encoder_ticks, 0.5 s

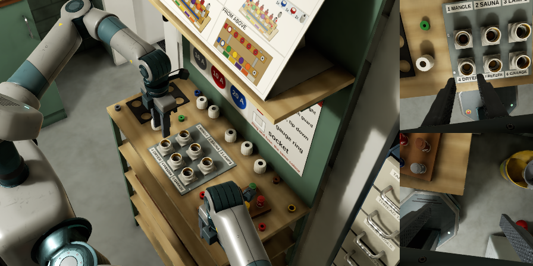R joints 104 68 -90 140 -76 94 -104, 386 -314 114, -1 0 -100, -5 -100 0, 128. L joints 100 35 -88 120 -79 92 -96, 494 123 119, 0 0 -100, -3 -100 0, 40. Torso joints 640. Base. Camera 54 -696 1202, 37 52 -77, 81 -59 -1
3228,2821,1029,3646,1178,3122,863,128,3186,2445,1042,3417,1147,3093,957,40,640,0,0,2048

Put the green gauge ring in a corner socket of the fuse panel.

3228,2820,1029,3646,1178,3122,863,128,3123,2489,1013,3268,1063,3078,747,40,640,0,0,2048
